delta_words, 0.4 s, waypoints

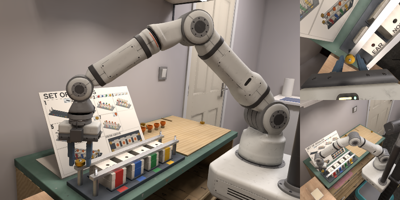R -190 317 623, 0 100 -1, 100 0 2, 38. Base. Camera 1286, 1 18 98, 100 -6 0

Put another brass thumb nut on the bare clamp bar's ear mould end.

R right 4 up 22 away 5 ccw 1 B500500500
